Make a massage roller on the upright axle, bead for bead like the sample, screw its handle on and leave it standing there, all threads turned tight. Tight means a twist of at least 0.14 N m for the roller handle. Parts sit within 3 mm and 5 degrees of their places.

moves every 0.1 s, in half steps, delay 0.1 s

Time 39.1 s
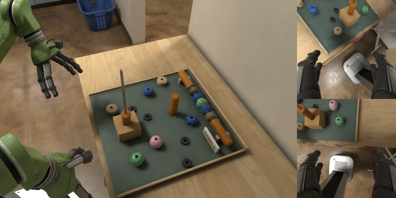C549 R461646307524594526543514411126t518426647i518574647m482574647r482426647e381626280 L429645395542586470468483407126t518574647i518426647m482426647r482574647e356626363

hold
R501500498499502498500 L503502503506502500500
R501498498493504494500 L510504509516508501500
R505494497489508486500 L523504519531516501500
R509486497488512478500e472490469 L540500528548522500500
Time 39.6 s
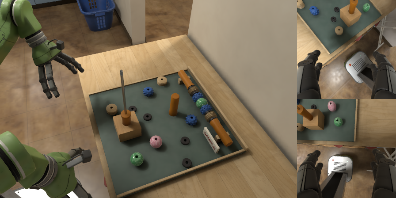C549 R461645307526594524542511410126t518426647i518574647m482574647r482426647e380626280 L430646395541587473466487407126t518574647i518426647m482426647r482574647e356626364

R515474500491514468500e462480458 L555490533562528493500
R520462504495514461500e461474447 L568476532570534487500
R522462509500514458500e467474440 L570466531575540485500
R523470513503512461500e474476438 L564460529580544484500
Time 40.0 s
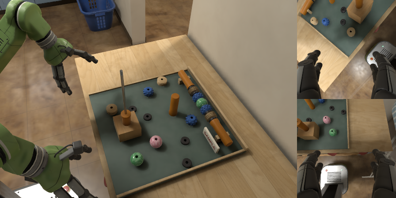C549 R466640307549586514533496406126t518426647i518574647m482574647r482426647e374622272 L442644403543590506446530421126t518574647i518426647m482426647r482574647e357628370

R522474517507510460500e477474435 L552460530583544487500
R522472519512508460500e480470432 L535462535588542491500
R519468520514504458500e483466430 L511466541590538497500
R515464519517502457500 L488470549593532502500
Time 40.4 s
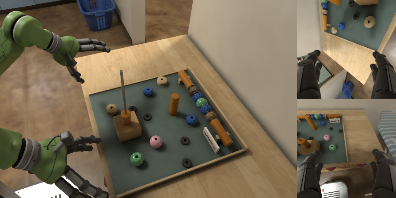C549 R471633311571569514525493403126t518426647i518574647m482574647r482426647e370617259 L453636411556573540433568470126t518574647i518426647m482426647r482574647e354629373

R513460519519500456500e488470436 L477462550593528504500e408474502
R511458518521496456500 L478450548592524506500e416468500
R508456515519492456500 L478440539591522510500
R505456512515490455500 L476440533592520514500
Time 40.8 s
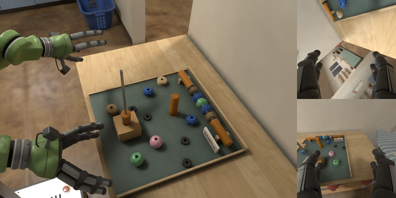C549 R474625314586546521524498403126t518426647i518574647m482574647r482426647e367611247 L450627420563545563430568522126t518574647i518426647m482426647r482574647e338625373

R502456509512490453500 L473442521593520523500
R498458508507488454500 L472450510593518531500
R497460510500484456500 L471456498593516538500
R496462513493482458500 L474462488594516542500
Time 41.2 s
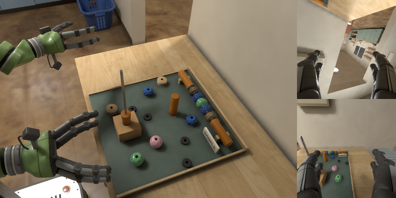C549 R474616316594515531531498405126t518426647i518574647m482574647r482426647e364608241 L445615425569511571429527565126t518574647i518426647m482426647r482574647e326620372

R498466522488482463500 L479470479592516548500
R502468530484480468500 L486480471592516550500
R509470532482480476500 L494488463589516551500
R514472531484482485500 L502496457587516553500
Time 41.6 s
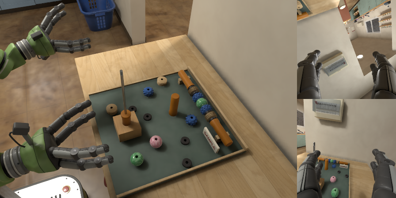C549 R474607321589492544542479412126t518426647i518574647m482574647r482426647e355608249 L441607419579489561443452566126t518574647i518426647m482426647r482574647e317614366

R516466530486482490500e496498563 L510504453585518552500
R519462527489484495500e506496558 L517512451582520553500e495492476
R522460525489486501500 L523522450580522555500
R525456528490486507500 L529524452580524553500
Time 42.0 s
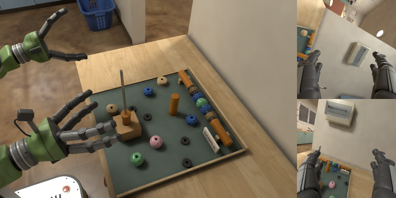C549 R476601327583492555550468419126t518426647i518574647m482574647r482426647e354608262 L443609409590490543477407527126t518574647i518426647m482426647r482574647e313610360

R528474525489486517500e534502541 L531530457578526554500e511482484
R531510522490488528500e541518537 L536530463574528553500
R532534518489492536500e549524531 L542538471580530561500
R532538518490494541500 L547536483579530563500
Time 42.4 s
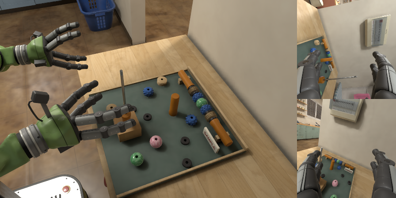C549 R482599333578508562561470427126t518426647i518574647m482574647r482426647e360608270 L449615400597507525513404475126t518574647i518426647m482426647r482574647e316608356

R530526513491498543500e566524524 L548514491575534557500
R527518508491502545500 L546500505574536559500
R523502500491508545500e583528522 L541474516572536559500e612538543
R520490495491512543500 L534448527571534556500
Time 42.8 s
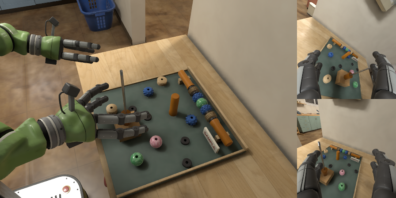C549 R487605335573530562568483429126t518426647i518574647m482574647r482426647e373612274 L457618399594532515533436431126t518574647i518426647m482426647r482574647e330616360

R515480490491514539500 L522432531563530550500
R510476488492516535500 L509428532550522542500
R506474487493514525500e567498520 L500436527537514530500
R501478488495512517500 L496448520526510518500
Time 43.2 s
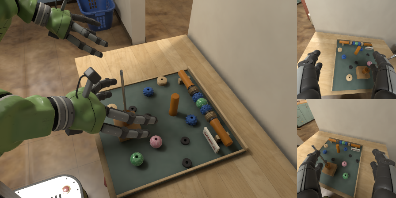C549 R491601333566555552563498422126t518426647i518574647m482574647r482426647e388612279 L463605406580557518529488405126t518574647i518426647m482426647r482574647e355619371

R501484490497508512500 L497464512516506509500
L498480506507502504500
hold
R498498499
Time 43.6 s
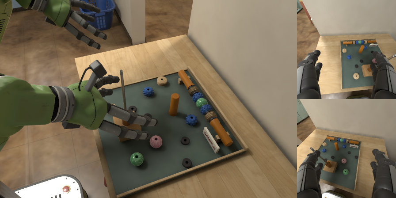C549 R491599331564560547559500419126t518426647i518574647m482574647r482426647e396611281 L462599408577560520526500403126t518574647i518426647m482426647r482574647e364616375

R498498499 L498500499
hold
hold
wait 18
Rt500506500i500495500m500495500r500505500e500502500 L495514494t500494500i500506500m500506500r500494500e476494491
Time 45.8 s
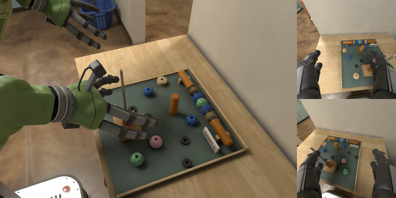C549 R491599331564560547559500419126t518426647i518574647m482574647r482426647e396611281 L462599408577560521526500403126t518574647i518426647m482426647r482574647e364616375

R498500499500502500500t500511500i500489500m500489500r500511500 L490530491502504501500t500489500i500511500m500511500r500489500
Rt500511500i500489500m500489500r500511500 L484552483502506501500t500489500i500512500m500512500r500488500
Rt500509500i500489500m500489500r500511500 L477568479500506500500t500491500i500511500m500511500r500489500
Rt500507500i500489500m500489500r500511500 L474582474498508499500t500493500i500511500m500511500r500489500
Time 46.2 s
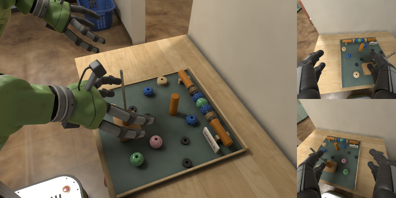C549 R491599331565560547558500419112t518436647i518564647m482564647r482436647e396611281 L461605406577560519524501403112t518564647i518436647m482436647r482564647e358616372

Rt500506500i500489500m500489500r500511500 L474586474500510500500t500494500i500511500m500511500r500489500
Rt500505500i500489500m500489500r500511500 L478578477500508500500t500495500i500511500m500511500r500489500
Rt500506499i500489499m500489499r500511499 L480562482500506500500t500494500i500511499m500511499r500489499
Rt500507500i500489495m500489495r500511495 L485544487t500493500i500511494m500511494r500489494
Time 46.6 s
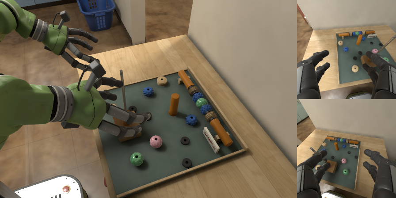C549 R491599331565560547558500419093t518444647i518553647m482553647r482447647e396611281 L456620402578561515519500402093t518556647i518447647m482447647r482553647e343618366

Rt500508500i500489490m500489490r500512490 L490528491500504500500t500492499i500512489m500512489r500488489
Rt500509499i500487485m500487485r500513485 L497512495t500491498i500513485m500513485r500487485
R502502501t500509495i500489488m500489488r500511488 Lt500491495i500511489m500511489r500489489
R511512505t500509491i500496493m500496493r500503493 L500500500t500491492i500503494m500503494r500497494
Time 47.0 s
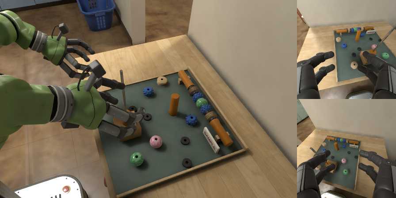C549 R491599331565560547558500419066t518454647i518536638m482536638r482465638e396611281 L454628399579560513516500401065t518546646i518465637m482465637r482535637e338617364

R522528511t500509489i500497498m500497498r500503498 Lt500491488i500503498m500503498r500497498
R540550520501502498500t500511488i500498499m500498499 Lt500489488
R552568528t500509496i500496499m500496499r500504499 Lt500491496i500504499m500504499r500496499
R561580533501502498500t500505503i500488496m500488496r500512496 Lt500495503i500512496m500512496r500488496
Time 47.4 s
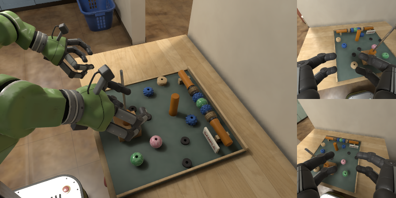C549 R495605333565560547558500419047t518467635i518530631m482530631r482470631e397613282 L454628399579560513516500401047t518533634i518471631m482471631r482529631e338617364

R565586536501502498500t500496503i500499500m500499500r500501500 Lt500504503i500501500m500501500r500499500
R566588536501504498500t500499496i500502501m500502501 Lt500501496i500498501m500498501r500502501
R565588536t500501494 Lt500499495
R565588536501502496500t500503496 Lt500496496
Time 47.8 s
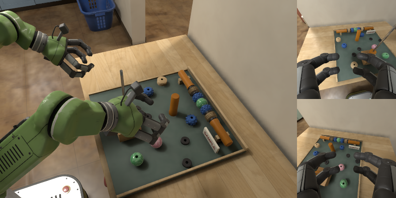C549 R507620339566560546557500418039t518469636i518524629m482524629r482476629e403618284 L454628399579561513516500401039t518531636i518476629m482476629r482524629e338617364

R564588538501502496500i500496499m500496499r500504499 Lt500498499i500506498m500506498r500494498
R564588538t500501500i500501500m500501500r500499500 Li500499500m500499500r500501500
R564588538501502496500i500501500m500501500
R562590537503502497500
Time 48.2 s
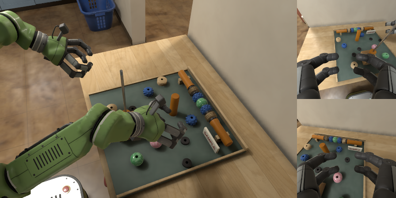C549 R522640348567559545556499417038t518471631i518526630m482526630r482475630e412621288 L454628399579561513516500401037t518528631i518476630m482476630r482524630e338617364

R560588536503502497500
R553584532
R545578526501502498500
R528562517501502498500
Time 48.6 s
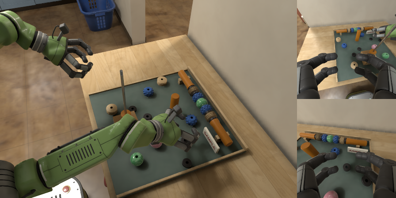C549 R535658355569557545555500416040t518472631i518528630m482528630r482472630e422622293 L454628399579561513516500401040t518528631i518472630m482472630r482528630e338617364

R516544509501502498500
R503528503
R500516500
hold
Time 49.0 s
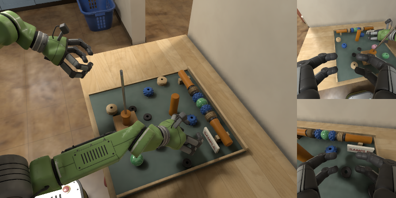C549 R539669358570556544554499416040t518472631i518528630m482528630r482472631e427623296 L454628399579561513516500401040t518528631i518472630m482472630r482528630e338617364

hold
R500500500
hold
hold
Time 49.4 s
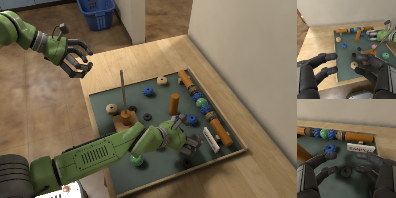C549 R539670358570556544554499416040t518472631i518528630m482528630r482472631e427623296 L454628399579561513516500401040t518528631i518472630m482472630r482528630e338617364

hold
R497496497 L496498499
R495496496 L497498497
hold
R498498499
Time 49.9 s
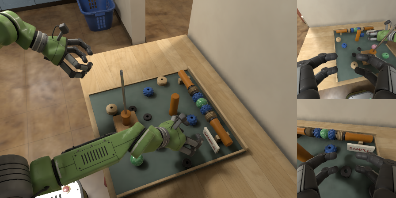C549 R539669358570556544554499416040t518472631i518528630m482528630r482472631e427623296 L454628399579561513516500401040t518528631i518472630m482472630r482528630e337617364

L498498499
hold
R498506499
R496520501
R494528500
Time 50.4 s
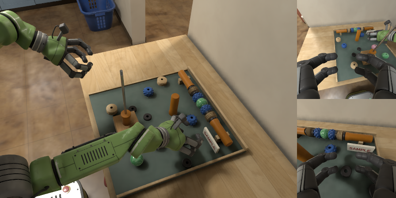C549 R539669358570556544554499416040t518472631i518528630m482528630r482472631e427623296 L454628399579561513516500401040t518528631i518472630m482472630r482528630e338617364

R494526498
R496516499
hold
R498500499
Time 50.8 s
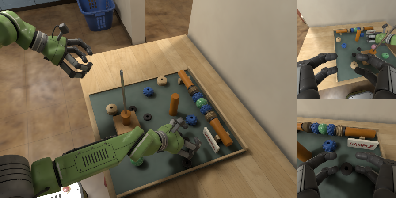C549 R538675358570556544554499416040t518472631i518528630m482528630r482472631e427623296 L454628399579561513516500401040t518528631i518472630m482472630r482528630e338617364

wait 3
Rt500503499i500498500m500498500r500502500
Rt500506500i500492500m500492500r500508500
Ri500493500m500493500r500507500
Ri500495500m500495500r500505500
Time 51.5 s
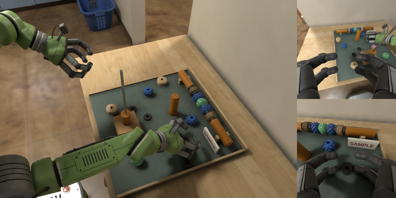C549 R538675358570556544554500416035t518474630i518526630m482526630r482473630e427623296 L454628399579561513516500401040t518528631i518472630m482472630r482528630e338617364

Rt500502500i500495500m500495500r500505500
Rm500501500r500501500
Rt500502500m500501500r500501500
Rt500504500i500499500r500500499
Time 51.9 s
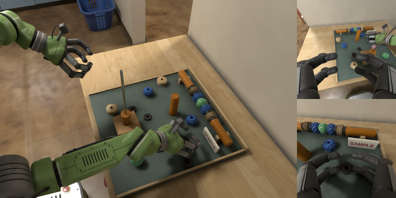C549 R538675358570556544554500416024t518478631i518518630m482522631r482477631e427623296 L454628399579561513516500401040t518528631i518472630m482472630r482528630e338617364

Rt500500499i500498499m500496499r500504499
Rt500500499i500497499m500494498r500505498
Rt500500499i500496498m500493498r500506498
Ri500497499
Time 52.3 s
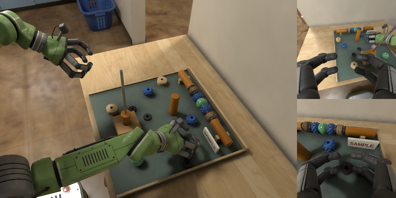C549 R538675358570556544554500416021t518480630i518517630m482521630r482478630e427623296 L454628399579561513516500401040t518528631i518472630m482472630r482528630e338617364

hold
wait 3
R499488498
R497472497
R490446491
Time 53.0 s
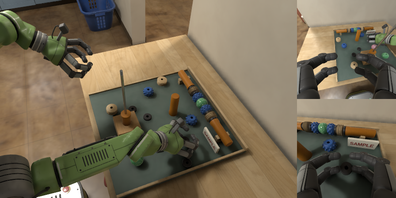C549 R538675358570556544554500416017t518481630i518514629m482520630r482478630e427623296 L454628399579561513516500401040t518528631i518472630m482472630r482528630e338617364

R480428484500498500500e472506483
R466412473
R456406466500496500500
R448402464
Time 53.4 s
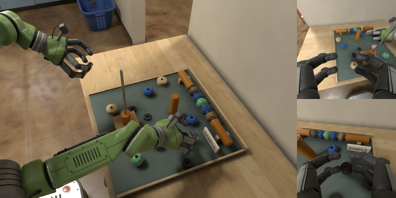C549 R536664356569556545554499416017t518481630i518514629m482520630r482478630e422624293 L454628399579561513516500401040t518528631i518472630m482472630r482528630e338617364

R442404464502496501500
R439406467
R435406473
R432406484
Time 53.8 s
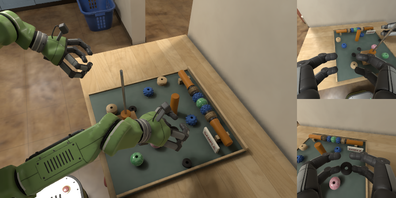C549 R523643348568556547556500417017t518481630i518514629m482520630r482478630e411623288 L454628399579561513516500401040t518528631i518472630m482472630r482528630e338617364

R428410498
R423412513
R422416525
R420422537
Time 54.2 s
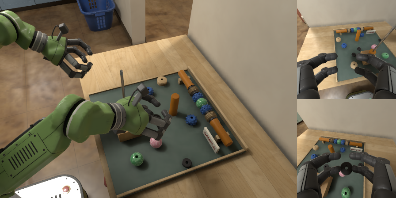C549 R511626346568556547556500417017t518481630i518514629m482520630r482478630e403619284 L454628399579561513516500401040t518528631i518472630m482472630r482528630e338617364

R420426545
R420430552500498500500
R423434555
R435446552500496500500
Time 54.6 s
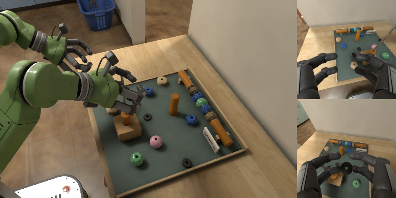C549 R495611353569556547556500417017t518481630i518514629m482520630r482478630e402615282 L454628399579560513516500401040t518528631i518472630m482472630r482528630e338617364

R448456543
R464470531
R475480520
hold
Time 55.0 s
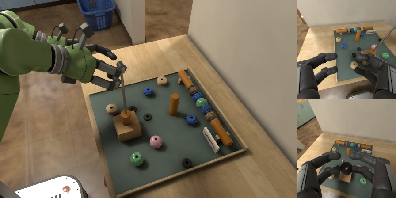C549 R482600363568556548558500418017t518481630i518514629m482520630r482478630e404613285 L454628399579560513516500401040t518528631i518472630m482472630r482528630e338617364

R495498503
hold
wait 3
R501500498
hold
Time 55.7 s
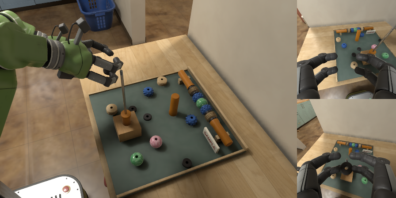C549 R480599365568556548558500418017t518481630i518514629m482520630r482478630e404612285 L454628399579561513516500401040t518528631i518472630m482472630r482528630e338617364

R500500500
R500500500
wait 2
R505500504
R510500507
R517500511
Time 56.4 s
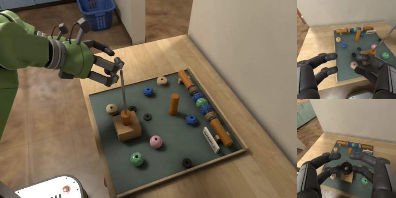C549 R481599365568556548558500418017t518481630i518514629m482520630r482478630e405612286 L454628399579560513516500401040t518528631i518472630m482472630r482528630e338617364

R521498513
R523498515
R519500514
R512504510
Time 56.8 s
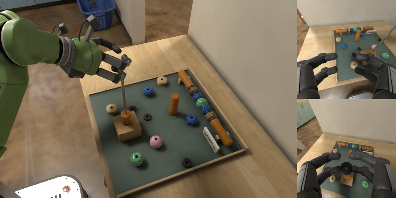C549 R485599368568556548558500418017t518481630i518514629m482520630r482478630e407612289 L454628399579561513516500401040t518528631i518472630m482472630r482528630e338617364

R507508504
R502510501
R501514498
R498516499e495510494
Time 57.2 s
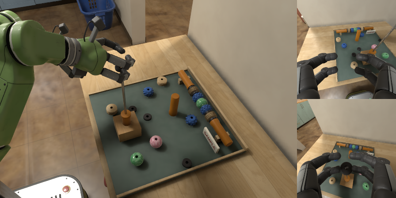C549 R487601369568556548558500418017t518481630i518514629m482520630r482478630e408612290 L454628399579561513516500401040t518528631i518472630m482472630r482528630e338617364

R499516498e495510496
R498510499e499508498
hold
hold
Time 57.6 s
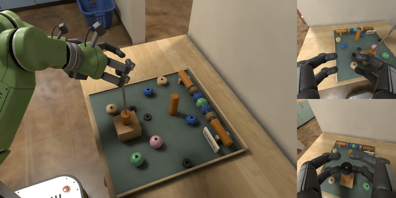C549 R487604369568556548558500418017t518481630i518514629m482520630r482478630e407614289 L454628399579560513516500401040t518528631i518472630m482472630r482528630e338618364

hold
R501524498
R501552498
R499576498
R498582499
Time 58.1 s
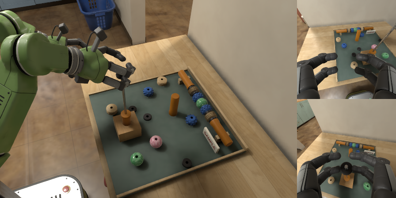C549 R487607369568556548558500418017t518481630i518514629m482520630r482478630e406615288 L454628399579560513516500401040t518528631i518472630m482472630r482528630e338618364

R498590499
R498590499
R499590498
R499590498
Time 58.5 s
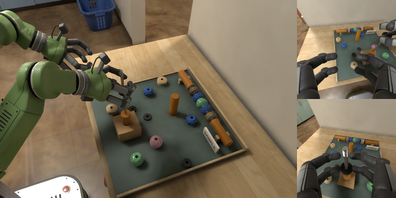C549 R487624369568556548558500418017t518481630i518514629m482520630r482478630e402619282 L454628399579561513516500401040t518528631i518472630m482472630r482528630e338618364

R499586498
R498580499
R498564499
R498544499
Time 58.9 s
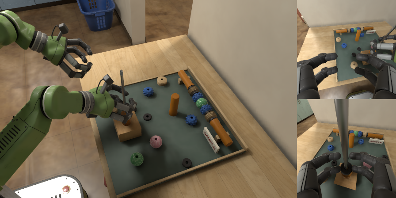C549 R487642369568556548558500418017t518481630i518514629m482520630r482478630e399622279 L454628399579561513516500401040t518528631i518472630m482472630r482528630e338618364

R500522500
hold
hold
hold
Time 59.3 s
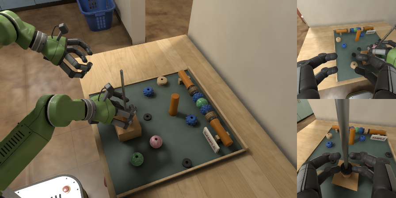C549 R487650369568556548558500418017t518481630i518514629m482520630r482478630e399623278 L454628399579560513516500401040t518528631i518472630m482472630r482528630e338618364

Ri500501501m500496499r500505499 Lt500505501i500494502m500494502r500506502
Rt500496500i500506501m500501499r500500499 Lt500505502i500494503m500494503r500506503
Rt500493501i500512502m500506500r500496500
Rt500492501i500513501m500507500r500494500
Rm500507500 Lt500501501
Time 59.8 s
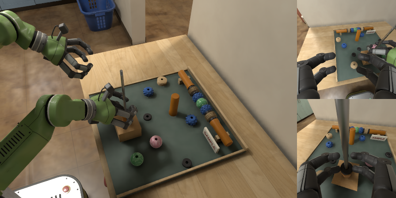C549 R487650369568556548558500418025t518477630i518519630m482522630r482477630e399623278 L454628399579561513516500401050t518533632i518467633m482467633r482533633e338618364

Rm500504500 L501502498
L506512495501504498500
R497500497 L514526489501508498500
R486498490 L523544484501514498500
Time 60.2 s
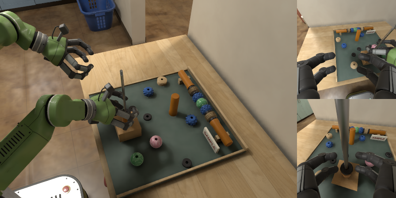C549 R487650369568556548558500418039t518472631i518528630m482528630r482472630e399623278 L454629399579560512515500401051t518534633i518466633m482466633r482534633e338619364

R475494478 L533560479501520498500
R464486458 L541572473501526496500
R462478439499502502500 L544580471499528496500
R473468423 L544584471499528496500
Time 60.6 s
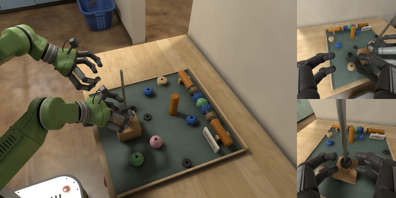C549 R484649366568556548558500418040t518472631i518528630m482528630r482472630e395622273 L460639395580559504505500400052t518534633i518466633m482466633r482534633e341622365

R490456414498504501500 L543584473499528496500
R504450409498504501500 L535576479499526496500
R511450407497504503500e443488496 L525564486499520498500e522510504
R513450408499504504500 L512548493501512498500e517506505
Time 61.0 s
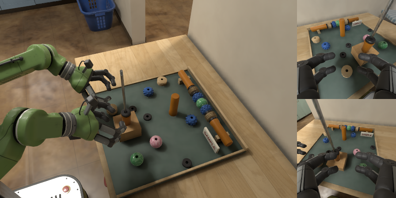C549 R479642350568557546556500417040t518472631i518528630m482528630r482472630e385617264 L469655389581557488485500401052t518534633i518466633m482466633r482534633e348626368

R509452411497504503500 L506534495500506500500
R508458423498504501500 L501522498
R506466437498504501500 L498512499
R505478456 L498506499
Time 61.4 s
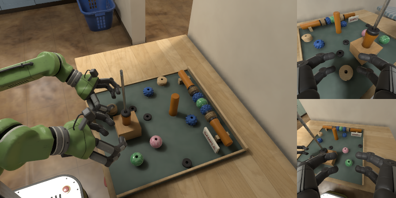C549 R481632332567560544555500416040t518472631i518528630m482528630r482472630e374614269 L472665387581556482477500403052t518534633i518466633m482466633r482534633e350627369

R502486471
R502492486500502500500
L500500500
hold
